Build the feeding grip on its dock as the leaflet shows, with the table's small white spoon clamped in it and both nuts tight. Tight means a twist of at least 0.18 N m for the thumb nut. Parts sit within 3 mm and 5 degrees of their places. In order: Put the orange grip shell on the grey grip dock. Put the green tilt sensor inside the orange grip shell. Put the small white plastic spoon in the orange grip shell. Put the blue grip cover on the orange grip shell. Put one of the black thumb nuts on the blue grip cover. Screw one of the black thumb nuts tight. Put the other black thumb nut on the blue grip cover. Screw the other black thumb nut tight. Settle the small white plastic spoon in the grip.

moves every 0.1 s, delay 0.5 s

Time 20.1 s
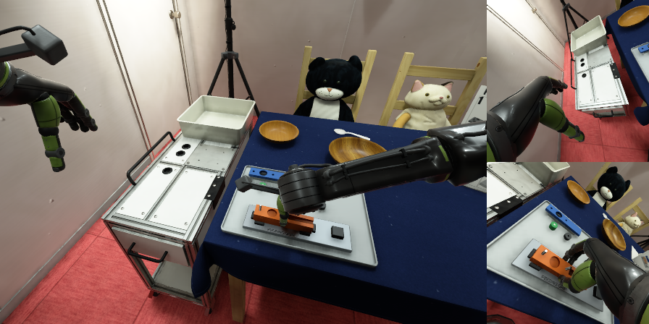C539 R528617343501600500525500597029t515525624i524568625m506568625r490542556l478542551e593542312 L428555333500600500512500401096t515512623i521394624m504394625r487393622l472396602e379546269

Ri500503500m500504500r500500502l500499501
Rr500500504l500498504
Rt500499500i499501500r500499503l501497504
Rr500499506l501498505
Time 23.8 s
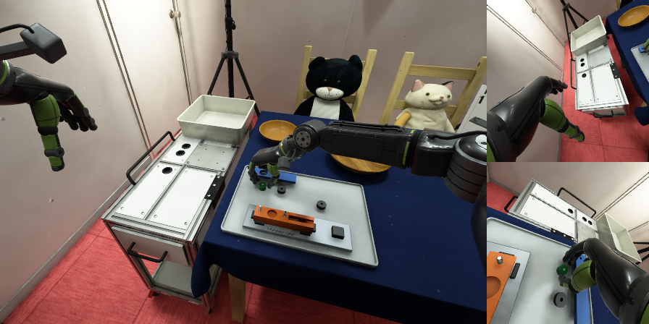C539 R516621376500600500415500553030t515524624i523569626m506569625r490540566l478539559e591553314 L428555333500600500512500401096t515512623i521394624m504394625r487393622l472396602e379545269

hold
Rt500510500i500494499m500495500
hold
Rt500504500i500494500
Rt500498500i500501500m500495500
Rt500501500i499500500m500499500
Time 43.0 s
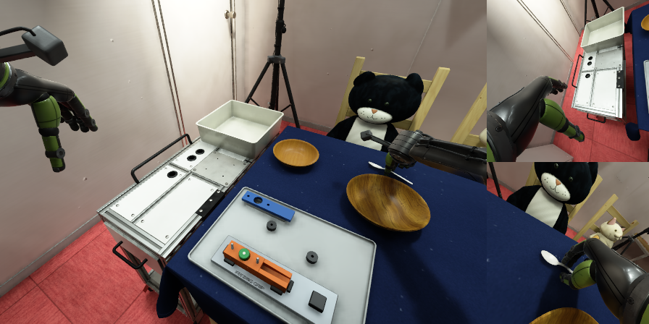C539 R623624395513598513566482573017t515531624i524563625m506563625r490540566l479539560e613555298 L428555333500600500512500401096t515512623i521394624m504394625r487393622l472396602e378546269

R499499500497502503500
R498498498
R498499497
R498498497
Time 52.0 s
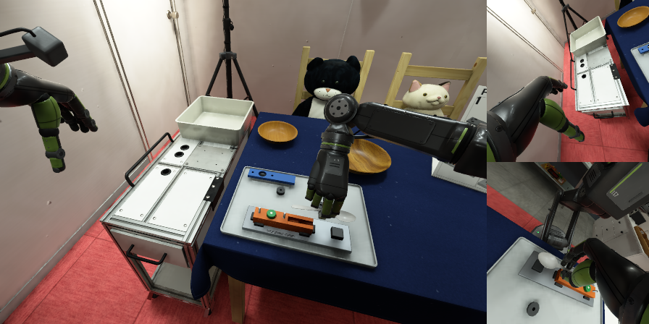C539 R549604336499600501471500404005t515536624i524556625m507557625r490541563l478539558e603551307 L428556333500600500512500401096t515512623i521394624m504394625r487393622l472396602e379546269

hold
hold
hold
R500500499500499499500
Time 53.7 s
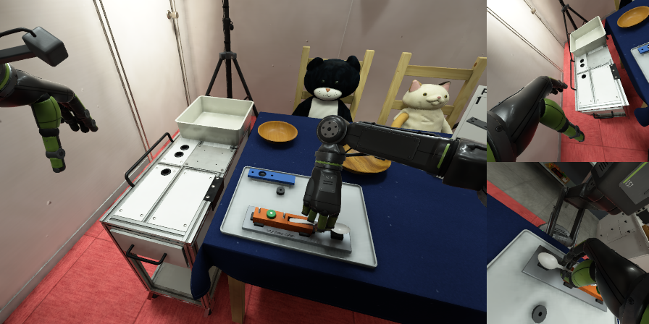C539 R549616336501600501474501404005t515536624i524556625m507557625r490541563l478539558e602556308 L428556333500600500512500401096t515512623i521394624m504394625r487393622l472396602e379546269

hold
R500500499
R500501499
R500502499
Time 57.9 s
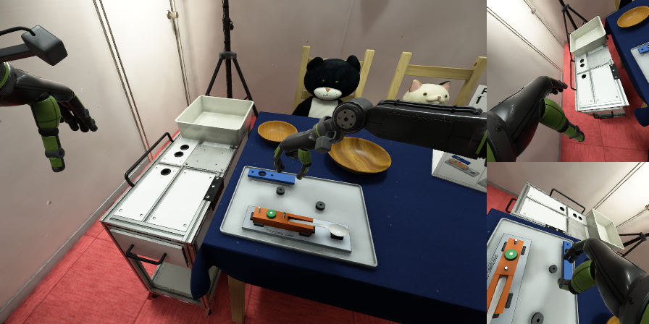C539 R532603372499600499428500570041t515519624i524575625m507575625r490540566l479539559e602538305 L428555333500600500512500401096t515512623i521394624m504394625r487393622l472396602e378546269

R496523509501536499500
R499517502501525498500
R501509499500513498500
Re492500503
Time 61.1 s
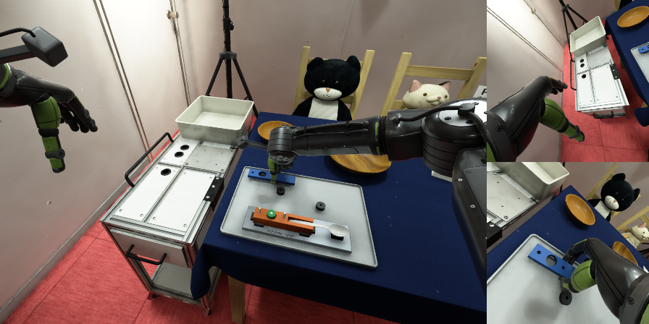C539 R526621385501600501523499597030t515524624i524569625m506569625r491540565l479539558e578543318 L428556333500600500512500401096t515512623i521394624m504394625r487393622l472396602e379546269

hold
R501494500r499501497l500500498
R501485500e500490498
R500474498
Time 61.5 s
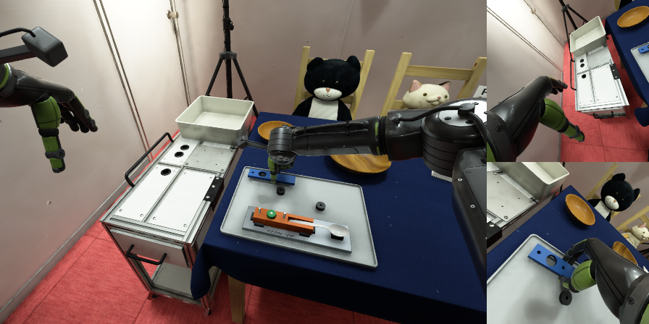C539 R526621385501600501523499597029t515524624i524568626m506568625r491540561l479540555e578543318 L428556333500600500512500401096t515512623i521394624m504394625r487393622l472396602e379546269

R500467494r500501499l500501499
R502467481
R503472461e520478486
R504481446r500502499l500501499e522479484
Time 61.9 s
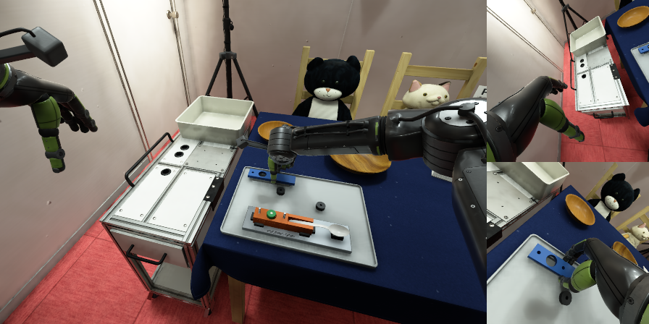C539 R526621385501600501524499597029t515524624i523568625m507567625r491540558l479540553e578543318 L428556333500600500512500401096t515512623i521394624m504394625r487393622l472396602e379546269

R504490439e521485485
R504498437e519491487
R505502437e515494489
R504507447500500500500e509498494
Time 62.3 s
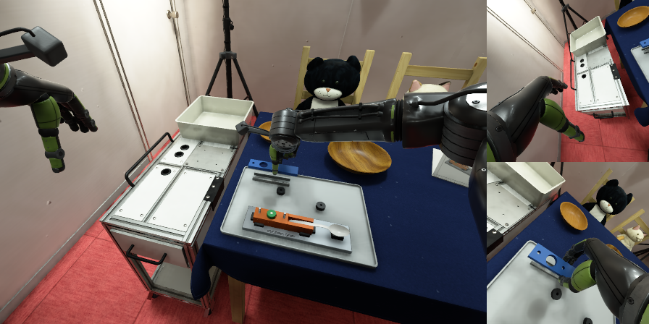C539 R527608382501600501524499597029t515524624i523568625m507567625r490541557l478541552e582536315 L428556333500600500512500401096t515512623i521394624m504394625r487393622l472396602e379546268

R503512466
R502512483
R501507494
R500501498
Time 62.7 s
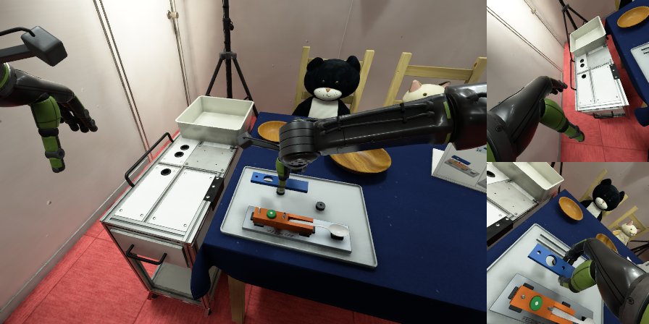C539 R528604358500600502524498597029t515524624i523568625m507567625r490543556l478542551e591528309 L428555333500600500512500401096t515512623i521394624m504394625r487393622l472396602e379546269

hold
hold
R500500499500499499500t500518495i500491498
R500502499
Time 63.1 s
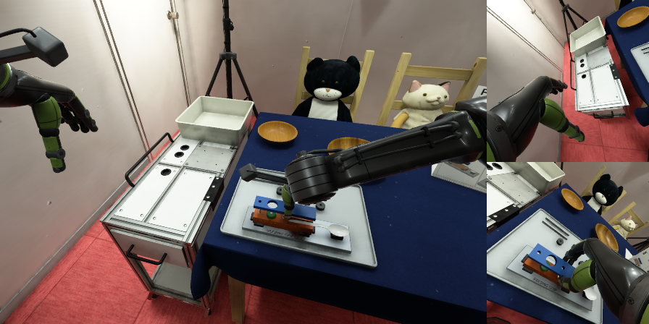C539 R529608342500600502524498597029t515524624i523568625m507567625r490543556l478542551e593529308 L428556333500600500512500401096t515512623i521394624m504394625r487393622l472396602e379546269

R501504499
R501505499
R501507499
R500508499
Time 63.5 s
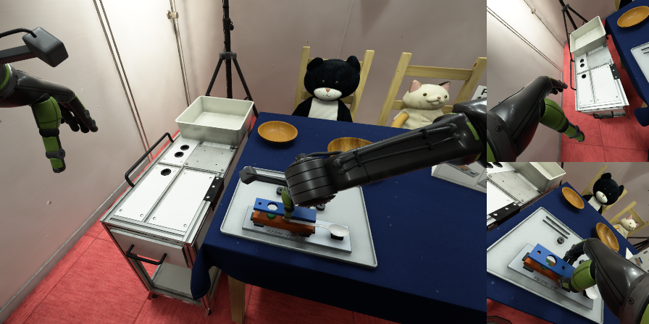C539 R529608342500600502524498597029t515524624i523568625m507567625r490543556l478542551e593529308 L428556333500600500512500401096t515512623i521394624m504394625r487393622l472396602e379546269

R500508499
R501508499
R501506499t503518496
hold
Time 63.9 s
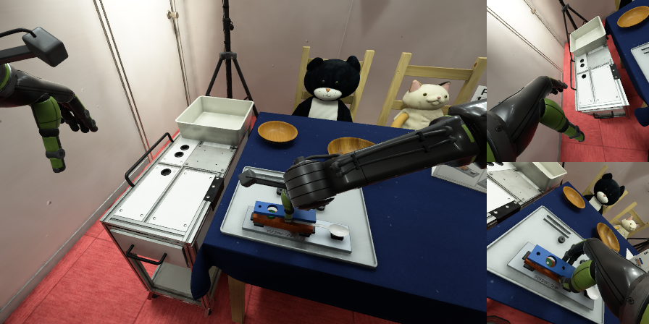C539 R529610341501600502523498597029t514524624i524567625m507568625r490543556l478542551e593530309 L428556333500600500512500401096t515512623i521394624m504394625r487393622l472396602e379546269

hold
R499501499498503492500
R498498500498505486500e466488512
R498498500498503489500
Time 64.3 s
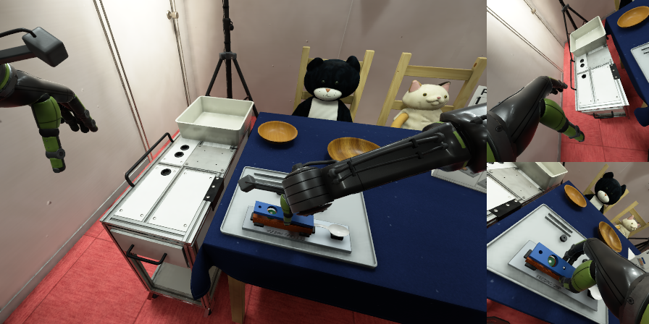C539 R529613342501600502523497597029t513524624i524567625m507568625r490543556l478542551e592532310 L428556333500600500512500401096t515512623i521394624m504394625r487393622l472396602e379546269

R500499499
R502499499
R501499500
hold
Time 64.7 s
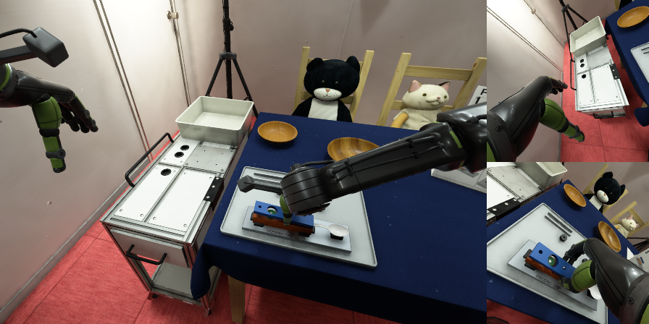C539 R529613342505600502524497597029t514523624i525567625m507568625r490543556l478542551e589532311 L428556333500600500512500401096t515512623i521394624m504394625r487393622l472396602e378547269

R499499499
hold
R501500497
R501501498t503518496i498492498
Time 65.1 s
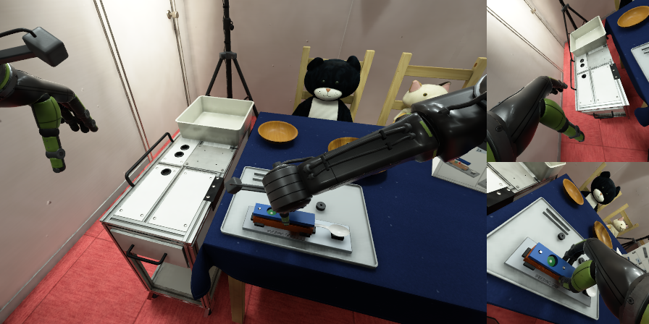C539 R529613341515599500527496596029t514523624i525567625m507568626r490543556l478542551e583529313 L428556333500600500512500401096t515512623i521394624m504394625r487393622l472396602e379546269

R501503500
R501504500
R501503500
hold
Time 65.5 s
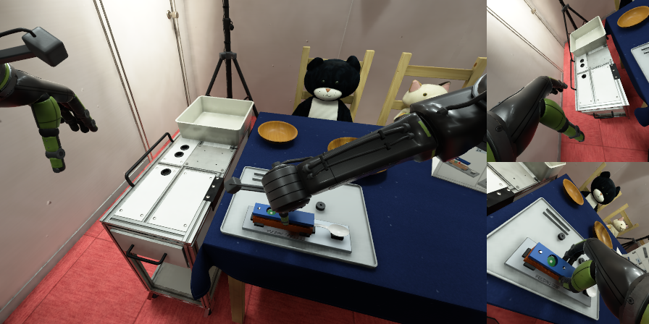C539 R529613342515599500527496596029t514523624i525567625m507568626r490543556l478542551e583529313 L428556333500600500512500401096t515512623i521394624m504394625r487393622l472396602e379546269

R500500499
hold
hold
Rt502514497i499493498m499493497
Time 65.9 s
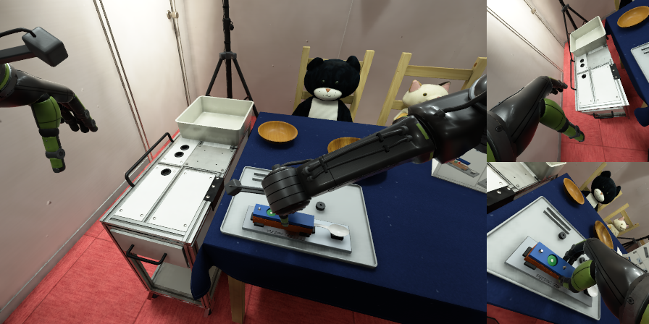C539 R529614341515599500527496596029t515523624i524567625m507568625r490543556l478542551e583530313 L428556333500600500512500401096t515512623i521394624m504394625r487393622l472396602e379546269

Rt501505499i500498499m500498499
Rt500499500i500501500m500501500
Rt500497500i500503500m500503500
Rt500495500i500505500m500505500
Rt500494500i500507500m500507500r500500503l500498503
Rt500497500i500505500m500505500r500499504l500499503
Rt501500500i500502500m500502500r500498507l501498506
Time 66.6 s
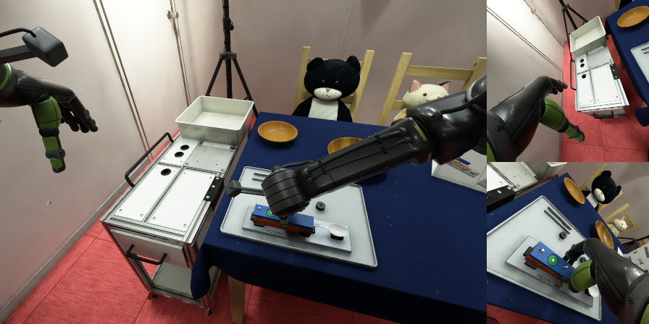C539 R529615341515599500527496596030t515523624i524568625m506568625r490543556l478542551e582531314 L428556333500600500512500401096t515512623i521394624m504394625r487393622l472396602e379546269

Rr500499504l500499503
Rt500501500r499501504
Rr500500502l500500502
Rr500500502
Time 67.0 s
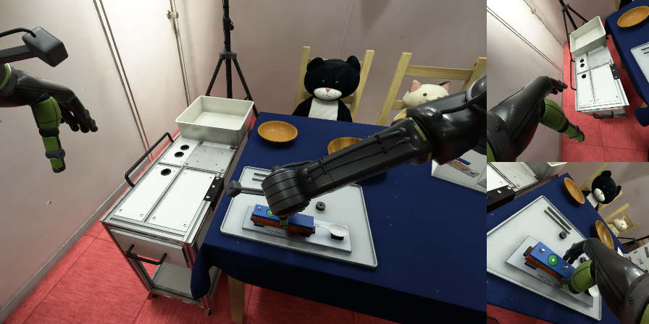C539 R529615341515599500527496596039t515519624i524573625m507573626r490543556l478542551e582531314 L428556333500600500512500401096t515512623i521394624m504394625r487393622l472396602e379546269

hold
R501497500t500505500i500495500m500495500r500499502l501499502
R501489500t501506499i500497499m500497499r500499501
R501481500501498500500t500504500i500496500m500496500r500499501
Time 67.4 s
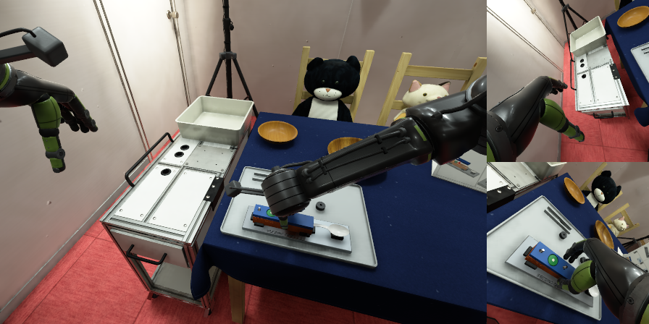C539 R529615341515599500527496596042t515518624i524575625m507575626r490541562l478540556e582531314 L428556333500600500512500401096t515512623i521394624m504394625r487393622l472396602e379546269

R505478501501488501500t500507499i499497500m500497499
R510478503500477502500t501512497i499494499m500494498r500500497l500501498e538491477
R519483508499467503500t500499500i500501500m499500500r500500501l500500501e554499466
R526489512499462504500i500501500m500501501r500500501l500500501e562509458
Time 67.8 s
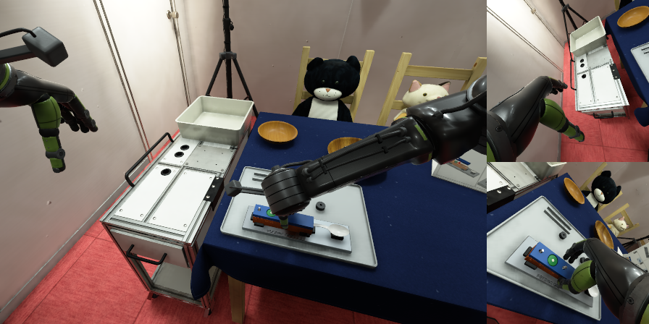C539 R529614342515599500527496596038t515520624i524573625m507573626r490541565l479539559e582531314 L428556333500600500512500401096t515512623i521394624m504394625r487393622l472396602e379546269

R528493513499464504500e552511459
R524496512499469503500e536508467
R520498511499472502500
R519499510499474502500
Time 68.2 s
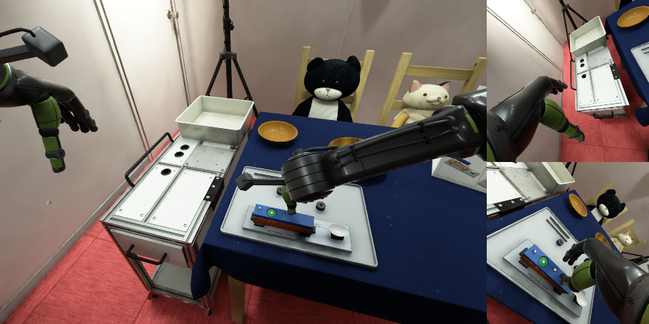C539 R531605343513599503503497600023t516530623i523568625m507568624r490540564l479539558e592527308 L428556333500600500512500401096t515512623i521394624m504394625r487393622l472396602e379546269

R519501510499475502500e516516486
R519503510499475501500e513523492
R519505509499475500500e510528497
R518506509499475501500e507528500
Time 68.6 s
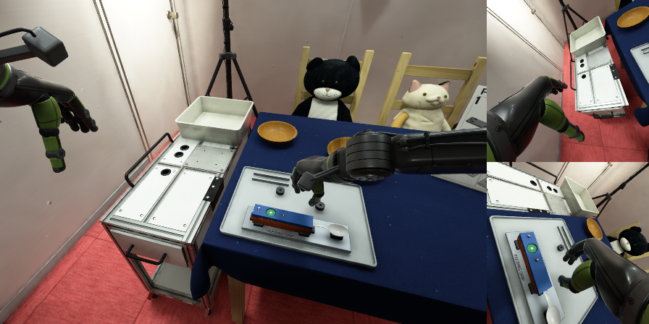C539 R541604349507600505454499589032t515523624i523570625m506570625r490540566l479539560e612530292 L428556333500600500512500401096t515512623i521394624m504394625r487393622l472396602e378547269

R516512508499471501500e502530506
R513520506498467500500e494533516
R510524504498466500500e489531520
R505521502498472500500e488524519
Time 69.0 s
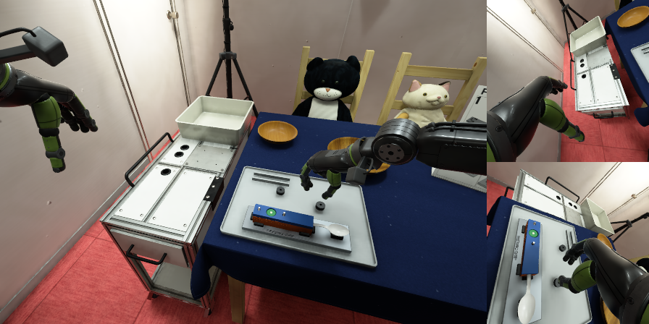C539 R549605353503600504425500566032t515523624i523570625m507570625r490540566l479539560e620536286 L428555333500600500512500401096t515512623i521394624m504394625r487393622l472396602e378546269

R502515500499480500500
R500507499500490500500
hold
hold
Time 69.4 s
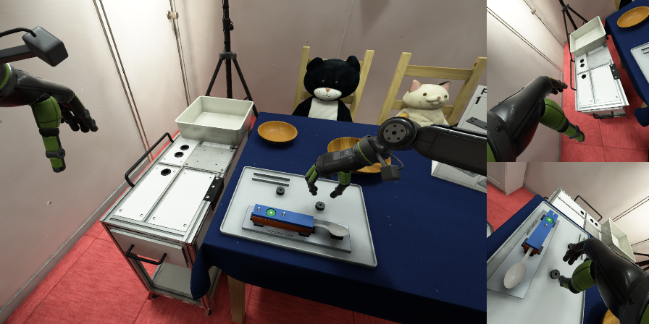C539 R556612357501600501404501528032t515523624i523570625m507570625r490540566l479539560e620550289 L428556333500600500512500401096t515512623i521394624m504394625r487393622l472396602e378546269

hold
R499501500
R499504500
R499509499
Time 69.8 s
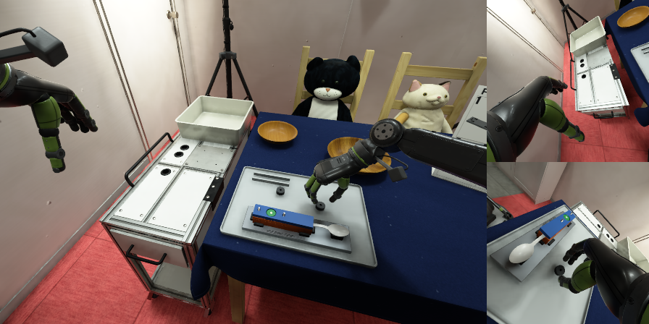C539 R556617357500600499400500503032t515523624i523570625m507570625r490540566l479539560e616557295 L428556333500600500512500401096t515512623i521394624m504394625r487393622l472396602e378546269

R500512499
R500511499
R500508499
hold
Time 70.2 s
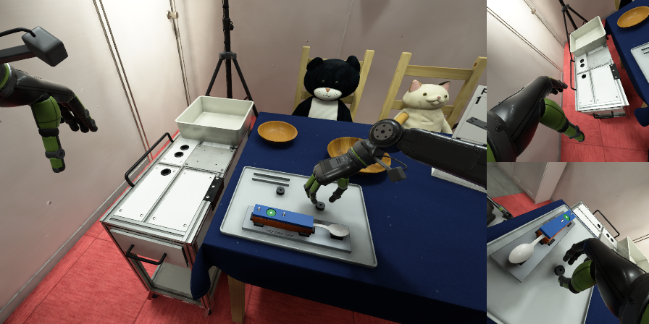C539 R556618357501600500400501504032t515523624i523570625m507570625r490540566l479539560e616557295 L428556333500600500512500401096t515512623i521394624m504394625r487393622l472396602e378546269

hold
hold
R500499499t500505500i500491500m500495500
hold
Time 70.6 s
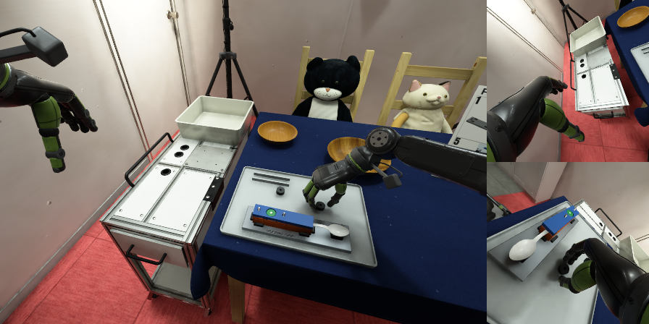C539 R556623357501600499400501504032t515523624i523570625m507570625r490540566l479539560e615559295 L428556333500600500512500401096t515512623i521394624m504394625r487393622l472396602e378546269

Ri500496500m500495500
Rt500504500i500497500m500495500
Rt500502500i500499500m500499500
Rt501505499i500496499m500498499r500500497l500500498
Rt501506498l501500497
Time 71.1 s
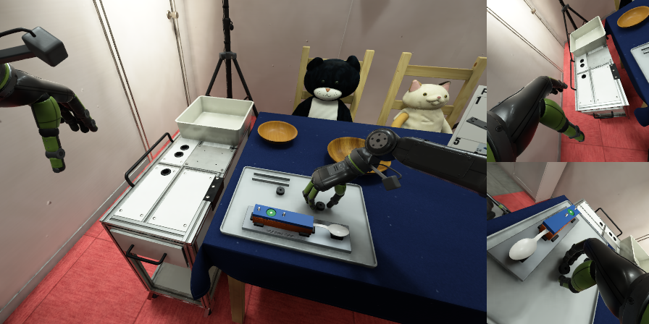C539 R556624357501600500400501504027t515525624i523566625m507568625r490540566l479539560e615559295 L428556333500600500512500401096t515512623i521394624m504394625r487393622l472396602e378546269

Rm500498498
Rt501507499i499495499m500496499r500500497l501501497
Rr500500497
Rl500500498
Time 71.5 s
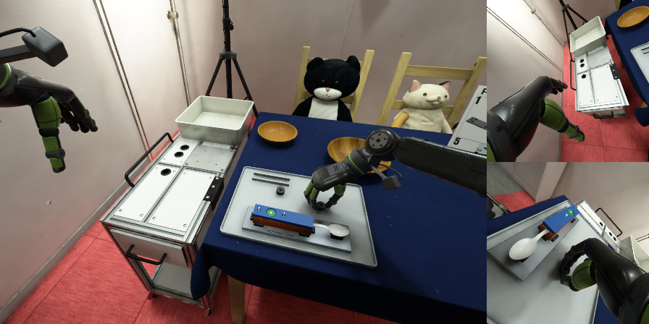C539 R556624357501600500400501504021t515528624i524563625m507564626r490540566l479539560e615559295 L428556333500600500512500401096t515512623i521394624m504394625r487393622l472396602e378546269

R500494499t501508498r500500497l500500498
R500485499l500500498
R500478500500493500500r500501497l500501498
R499478500500482500500l500501498
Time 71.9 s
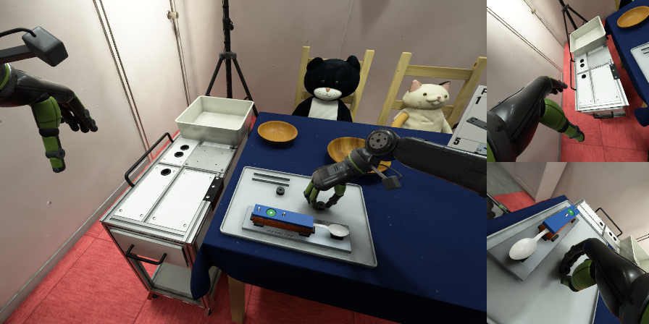C539 R556624357501600500400501504020t515528624i524562625m507563625r490540562l479540556e615559295 L428556333500600500512500401096t515512623i521394624m504394625r487393622l472396602e378546269

R497479498500471500500e482493520
R495476497500461500500t501509498i499494499r499501498e473491526
R490474495500455500500t501510497i499494498m499496498l500501499e467491529
R484477491499453500500t501511497e464493527
